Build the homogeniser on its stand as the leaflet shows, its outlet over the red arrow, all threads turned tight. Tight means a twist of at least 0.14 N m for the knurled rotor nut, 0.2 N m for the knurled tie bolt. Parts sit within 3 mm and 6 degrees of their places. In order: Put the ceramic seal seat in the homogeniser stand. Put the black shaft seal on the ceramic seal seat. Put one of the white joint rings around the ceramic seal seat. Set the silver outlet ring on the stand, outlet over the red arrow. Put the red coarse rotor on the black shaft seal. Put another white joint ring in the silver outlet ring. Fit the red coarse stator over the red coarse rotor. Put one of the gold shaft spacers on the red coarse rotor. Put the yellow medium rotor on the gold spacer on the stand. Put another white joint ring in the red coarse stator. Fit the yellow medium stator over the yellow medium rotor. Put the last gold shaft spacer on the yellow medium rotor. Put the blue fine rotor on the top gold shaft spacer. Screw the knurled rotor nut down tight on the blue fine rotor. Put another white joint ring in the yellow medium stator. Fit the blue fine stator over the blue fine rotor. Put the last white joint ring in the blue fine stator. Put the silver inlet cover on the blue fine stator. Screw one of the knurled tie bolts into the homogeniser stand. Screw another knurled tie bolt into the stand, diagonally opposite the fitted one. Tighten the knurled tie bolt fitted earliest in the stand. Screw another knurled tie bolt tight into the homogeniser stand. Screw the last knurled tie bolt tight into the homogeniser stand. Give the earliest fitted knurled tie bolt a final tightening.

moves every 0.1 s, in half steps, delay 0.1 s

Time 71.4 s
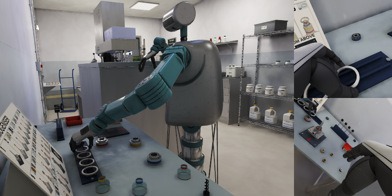C510 R503508602500600500411500455096t515488623i521606624m504606625e564500658 L423590458480589541590500544036t515489625i515421625m506456573e505519403

L501496502t500489499i501511499m500500497
L501474504500502500500t500488499i501511499m500500497
L503446512500504500500m500500497
L512424536500512500500m500500497
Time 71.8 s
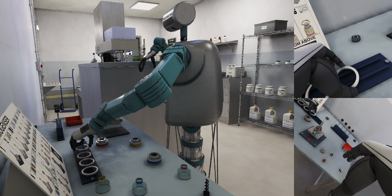C510 R503508602500600500411500455096t515488623i521606624m504606625e564500658 L423585458481589541590500543034t515488624i515422625m506456569e504515402

L519410561500522500500
L524408578500530500500i501512499m500500497
L529412587500534500500
L533416593501534498500m500500497
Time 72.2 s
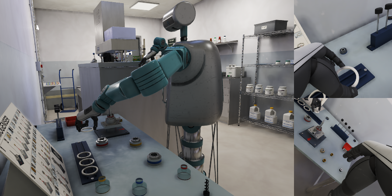C510 R503508602500600500411500455096t515488623i521606624m504606625e564500658 L429566474488589544597500525034t515488624i515422626m506456566e501508401

L532418597501536498500
L533424601502538499500
L533428603502538499500m500499499
L535434607500538500500
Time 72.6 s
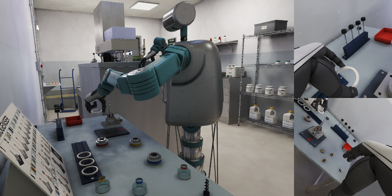C510 R503508602500600500411500455096t515488623i521606624m504606625e564500658 L435552492499589546600500503034t515488624i515422626m506456564e497513405

L535442609500540500500e436544566
L533460601500538500500
L529480585502532499500
L521504559502522499500
